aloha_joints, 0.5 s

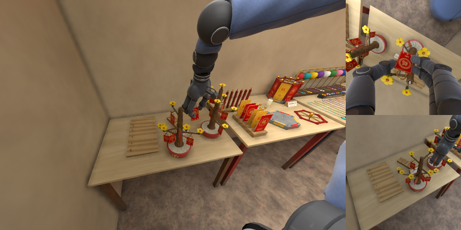R joints 146 42 -123 135 -72 20 62, 582 -236 397, 22 -9 -97, -38 91 -16, 38, tips 0 -30 176, 15 27 178, -15 32 179. Torso joints 556. Base. Head -12 37. Camera 139 -23 726, 78 -16 -60, -21 -98 0
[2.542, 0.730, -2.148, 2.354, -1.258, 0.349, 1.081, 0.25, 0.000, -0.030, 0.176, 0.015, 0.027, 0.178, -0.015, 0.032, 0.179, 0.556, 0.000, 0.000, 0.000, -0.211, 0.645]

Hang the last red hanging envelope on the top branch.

[2.460, 0.713, -2.172, 2.357, -1.228, 0.268, 1.114, 0.15, 0.000, -0.027, 0.176, 0.015, 0.027, 0.178, -0.015, 0.026, 0.178, 0.556, 0.000, 0.000, 0.000, -0.209, 0.645]
